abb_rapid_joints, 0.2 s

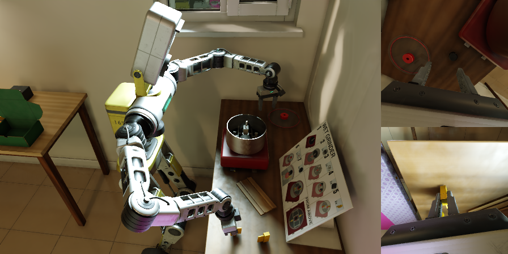R joints 97 66 -126 111 -108 49 -146, 425 -298 37, 24 9 -97, -31 95 0, 13. L joints 83 53 -81 78 -95 92 -39, 516 343 153, 1 0 -100, -90 -44 -1, 62. Torso joints 420. Base. Camera 448 -844 1012, -21 73 -65, 97 23 -6
T_ROB_R: MoveAbsJ [97.2,65.6,-126.0,111.4,-107.9,48.6,-145.7], vmax, fine, tool0;
T_ROB_R: g_MoveTo 13.2;
T_ROB_L: MoveAbsJ [83.2,52.6,-81.5,78.0,-94.9,91.8,-39.0], vmax, fine, tool0;
T_ROB_L: g_MoveTo 62.0;
Set_torso [419.5];
Set_base [0.0,0.0,0.0];

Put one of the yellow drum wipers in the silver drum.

T_ROB_R: MoveAbsJ [99.0,67.3,-125.3,113.4,-106.8,50.9,-146.5], vmax, fine, tool0;
T_ROB_R: g_MoveTo 0.0;
